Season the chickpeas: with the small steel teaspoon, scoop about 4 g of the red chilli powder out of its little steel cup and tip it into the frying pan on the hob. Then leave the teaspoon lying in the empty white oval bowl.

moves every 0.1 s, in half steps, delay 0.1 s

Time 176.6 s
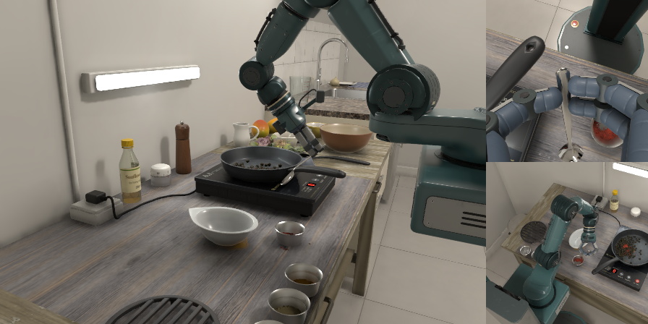C517 R545560458563577493492498400003t500490608i510507609m490507610e540474439

R518558470
R514548481499500504500
R509528490
hold
hold
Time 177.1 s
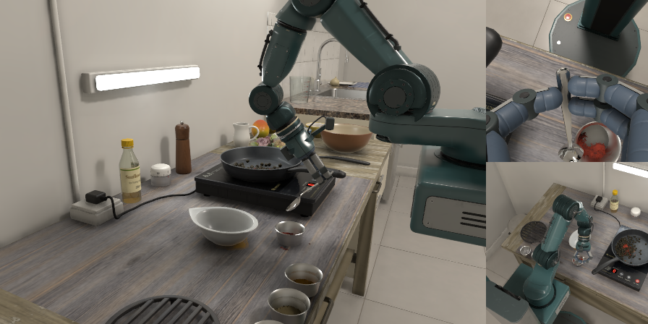C517 R548572452561579492492496400003t500490608i510507609m490507610e536477440

hold
hold
R501500503
R501500504
hold
hold
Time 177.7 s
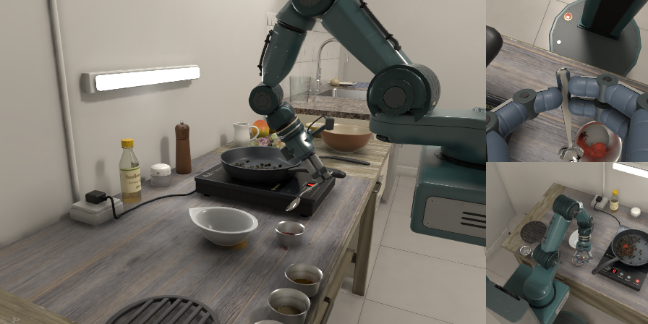C517 R547572452561579492492496400003t500490608i510507609m490507610e536477440

hold
R502510486501494504500
R504520472500488508500
R505528470500486508500
R506532475500488506500
R505536483499492502500
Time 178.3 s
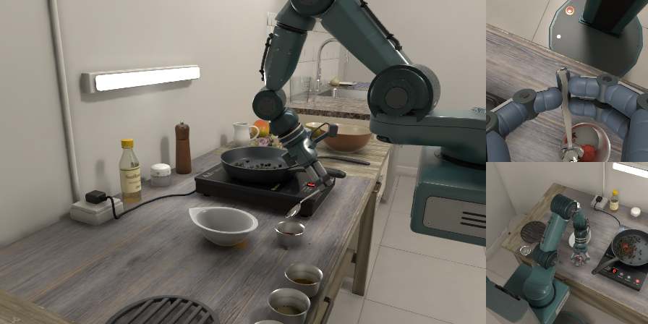C517 R548576448558581497499496400003t500490608i510507609m490507610e535477437

R505538489500496500500
R506534495500496500500
R504528501501496498500
R503520503
R501512503
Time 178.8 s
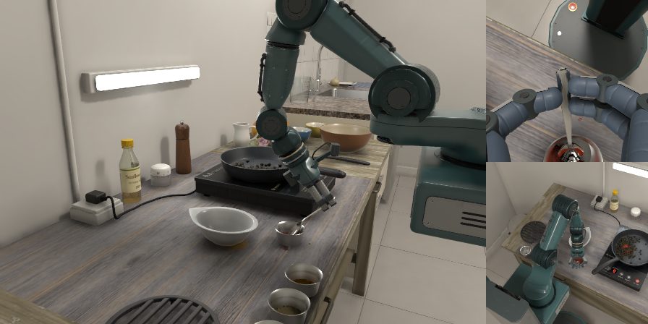C517 R548585445558581500505496400003t500490608i510507609m490507610e529484437

R500506500499500502500
R499504497499500504500
R499504497498500506500
R499502497
R498500499499500502500
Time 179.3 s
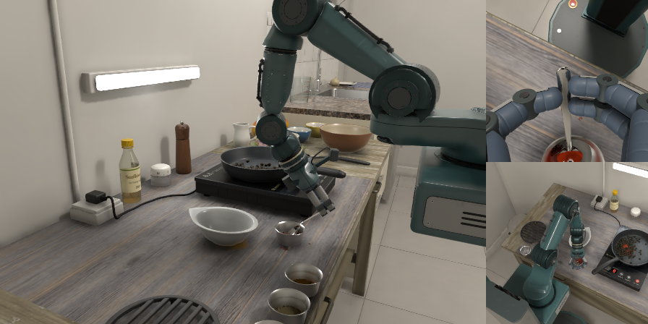C517 R548588445557582500505496400003t500490608i510508609m490507610e528485438

R496500499499500502500
R497502497
R497502497501500504500
R501506498499500510500
R504510499498500514500
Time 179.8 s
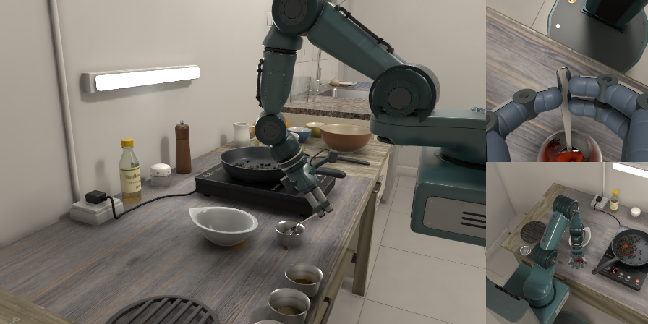C517 R546588444556583499505496400003t500490608i510508609m490507610e528485437

R510514501498500520500
R512516502497500524500e523492513
R512516502496500526500
R510516501497500524500
R510512503497500522500
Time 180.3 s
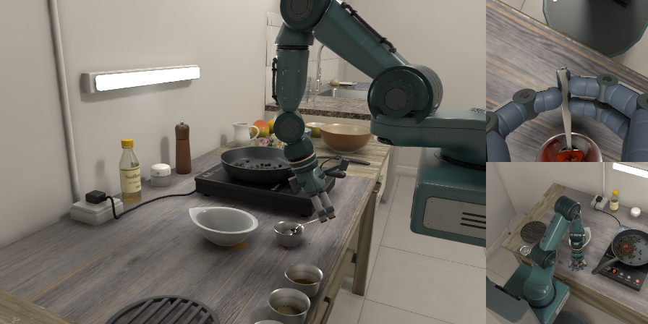C517 R548592444539592497506495400003t500490608i510508609m490507610e533483441

R508510502498500520500
R506508500499500518500
R506506500499500518500
R506502500499500518500
R506498500499500518500
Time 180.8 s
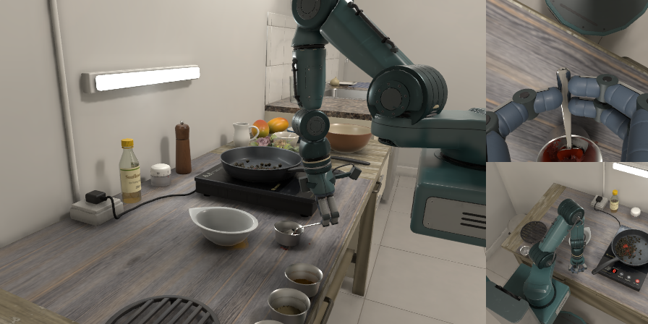C517 R549595444521598496507494400003t500490608i510508609m490507610e539482445

R506492500497500516500
R506486502498500512500i500498500m500495497
R507480504t500505496i500497499m500495496
R508478502t500504497i500498499
R504486501e506488495
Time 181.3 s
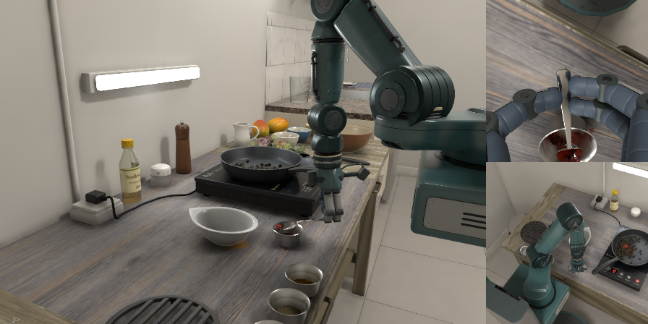C517 R549593444509599495508494400003t500490608i510508609m490507610e547479444

R502494501e506496487
hold
hold
hold
hold
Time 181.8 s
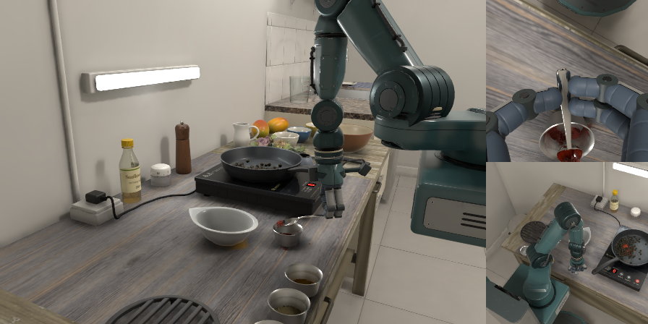C517 R550591444509599494508494400003t500489608i510508609m490507610e548477442

hold
hold
hold
R503500499500502500500
R503498490497514495500
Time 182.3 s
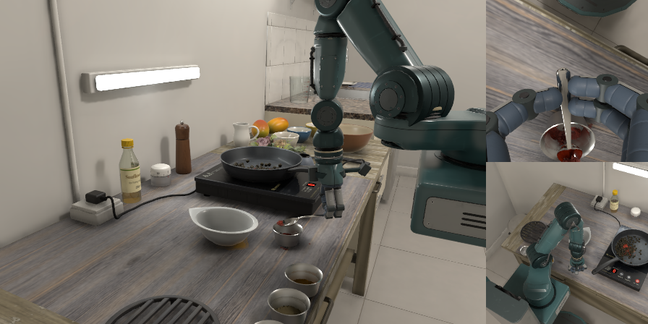C517 R550591444509599494508494400003t500489608i510508609m490507610e548477442

R503496482497526491500
R502494480496532486500e485502487
R501494477496534486500e489500480
R497494476496534486500e490504478
R494494477495532484500e488504477
